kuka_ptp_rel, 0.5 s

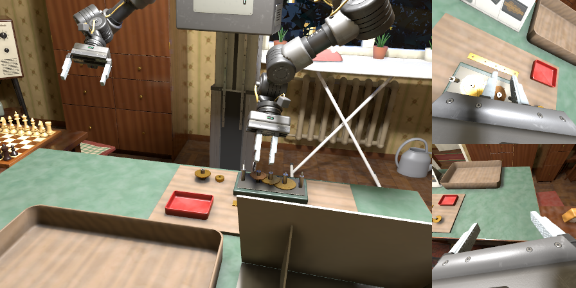R joints -7 53 2 138 -51 -45 -103, 457 -345 257, 78 19 -60, 33 -94 13, 110. L joints 80 33 -126 113 -44 -64 -3, 524 257 122, 65 9 -76, 28 -95 12, 28. Torso joints 855. Base. Camera 1345 394 539, -86 -29 -42, -33 94 3

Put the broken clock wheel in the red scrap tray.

R: PTP_REL {A1 0.34, A2 0.33, A3 -0.29, A4 0.34, A5 -0.30, A6 -0.22, A7 0.75}
L: PTP_REL {A1 4.19, A2 -3.04, A3 -20.36, A4 3.26, A5 41.77, A6 -4.96, A7 -33.30}
SET_torso({t1 -1.2})
